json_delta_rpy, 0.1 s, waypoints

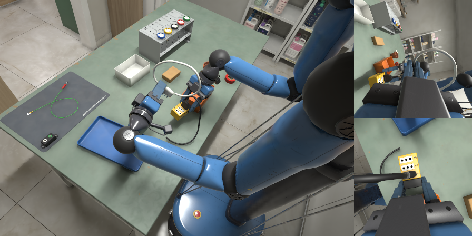R 363 -51 894, 21 41 -89, 95 -29 9, 45. L 439 64 1058, 12 -99 0, -41 -5 91, 8. Base. Camera 219 504 1584, 18 -55 -81, -87 -47 13

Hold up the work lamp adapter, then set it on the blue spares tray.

{"right": {"position": {"x": 75.9, "y": -14.8, "z": 64.0}, "rotation": {"roll": -5.4, "pitch": -13.5, "yaw": 18.4}, "grip": 0.37}, "left": {"position": {"x": 2.1, "y": -4.2, "z": -1.1}, "rotation": {"roll": 0.6, "pitch": 0.1, "yaw": 0.1}, "grip": 0.00}, "base": {"forward": 0.4, "left": 0.3, "turn_left": 0.0}}
